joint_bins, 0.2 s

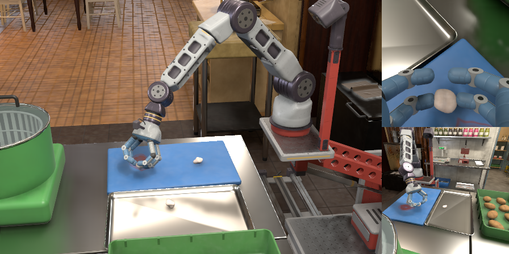R joints -25 38 94 55 21 14, 920 374 971, 37 49 -79, 80 -60 1, 15, tips 18 -20 129, 18 11 128, -18 21 131, -18 -21 131. Torso joints 407. Camera 900 1768 1776, -10 -90 -43, -99 12 -1

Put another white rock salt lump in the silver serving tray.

119 122 134 129 129 125 30 128 128 128 128 128 128 128 128 128 128 128 128 128
